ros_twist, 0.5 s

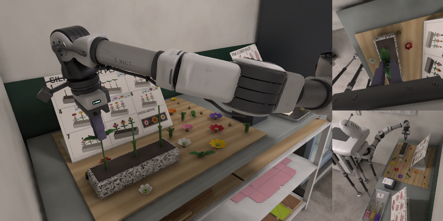R 567 537 176, 1 -10 -99, 100 1 1, 14. Base. Camera 73 671 443, 75 -52 -40, -58 -81 -4

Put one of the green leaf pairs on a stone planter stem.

twist: {linear: {x: 0.000, y: 0.000, z: -0.100}, angular: {x: 0.00, y: 0.00, z: 0.00}}
gripper: {position: 0.011}
cmd_vel: {linear: {x: 0.000, y: 0.000}, angular: {z: 0.000}}
